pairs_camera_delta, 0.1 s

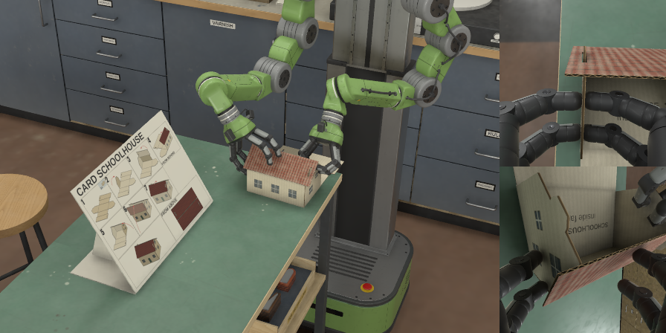R 29 -10 2231, 53 82 21, 70 -29 -65, 90, tips 19 -48 147, 18 58 145, -18 46 146, -18 -47 146. L 185 21 2217, -30 95 -7, -89 -25 38, 0, tips 18 7 125, 18 -8 124, -18 -7 128, -18 7 128. Base. Camera 2148, 0 -84 -55

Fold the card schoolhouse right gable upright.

R: position x=-10 y=-11 z=-1 rotation rx=-0.3 ry=-0.6 rz=-0.1 grip=-11 thumb thumb_x=+0 thumb_y=+0 thumb_z=+0 index index_x=+0 index_y=-11 index_z=+2 middle middle_x=+0 middle_y=+0 middle_z=+0 ring ring_x=+0 ring_y=+1 ring_z=+0 | L: position x=+1 y=+7 z=+4 rotation rx=+0.2 ry=-0.1 rz=-0.3 thumb thumb_x=+0 thumb_y=-7 thumb_z=-6 index index_x=+0 index_y=+12 index_z=-7 middle middle_x=+0 middle_y=+24 middle_z=-18 ring ring_x=+0 ring_y=-23 ring_z=-18 | base forward=+0 left=+0 turn_left=+0.0
